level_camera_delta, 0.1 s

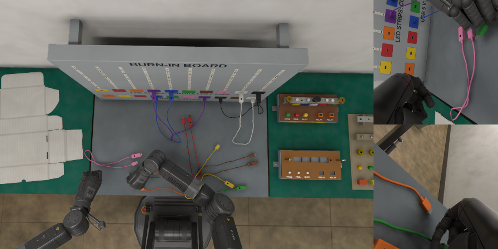R -220 1263 -77, -42 89 16, -35 0 -94, 0, tips 17 40 108, 19 52 108, 7 45 63, -10 43 56, -22 42 51. L -396 1165 -77, -46 82 34, -59 0 -81, 17, tips 17 -25 106, 17 -69 108, 6 -43 74, -10 -40 66, -22 -39 60. Base. Camera 1275, 1 99 13, 100 -1 0

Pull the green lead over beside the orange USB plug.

R489511492500500500501t502515490i502487492m500500500r499499500l500500500 L500500500500500500501t500500500i500500500m500500500r500500500l500500500 B500500500
